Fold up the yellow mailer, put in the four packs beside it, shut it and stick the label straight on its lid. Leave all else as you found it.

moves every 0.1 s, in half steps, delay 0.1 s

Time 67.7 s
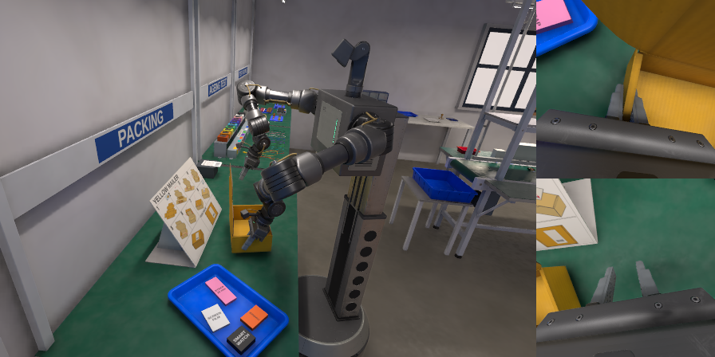C525 R476651587463593498497501600029e477555633 L489678482453588493484500599009e515579434

R476482457492492432500 L500522500e508518498
R479480458492492430500 L499512502500500500525
R481480458494492429500
R483482459495492433500
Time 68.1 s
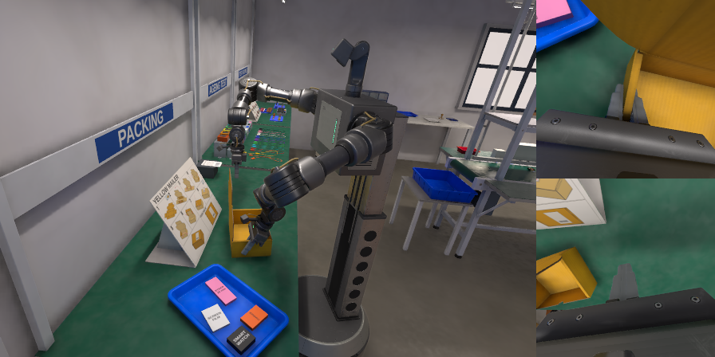C525 R471647578514599492493509599000e477551635 L489682481454588492483500599016e518583432

R490486471497494455500
hold
hold
hold
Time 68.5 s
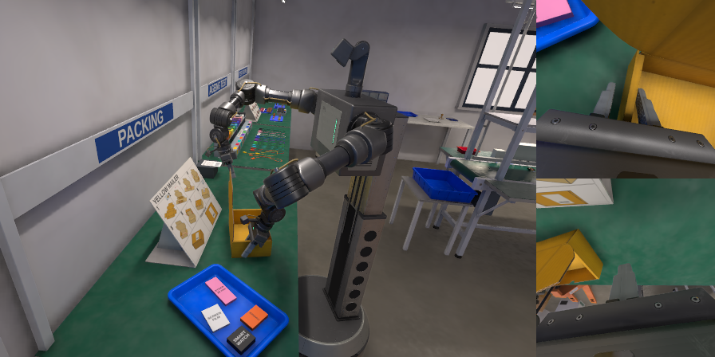C525 R469645574534594491493512599000e476553628 L489682481454588492483500599034e518583432

hold
hold
hold
hold
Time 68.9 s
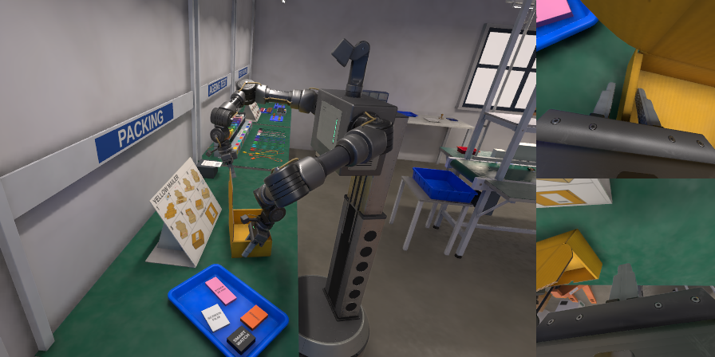C525 R469645574533594491493512599000e476553628 L489682481454588492483500599034e518583432

hold
hold
hold
hold
